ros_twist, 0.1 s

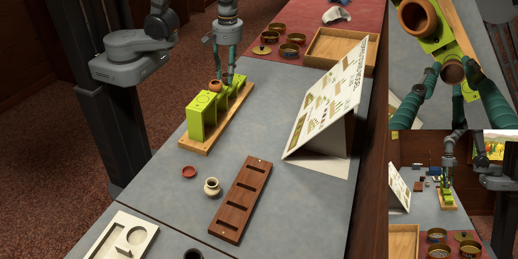R 443 103 137, 0 -1 -100, -96 -26 0, 44. Base. Camera 827 -753 684, -41 64 -65, 87 49 -7

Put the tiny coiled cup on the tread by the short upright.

twist: {linear: {x: -0.007, y: -0.006, z: -0.041}, angular: {x: 0.00, y: 0.00, z: 0.00}}
gripper: {position: 0.041}
cmd_vel: {linear: {x: 0.000, y: 0.000}, angular: {z: 0.00}}
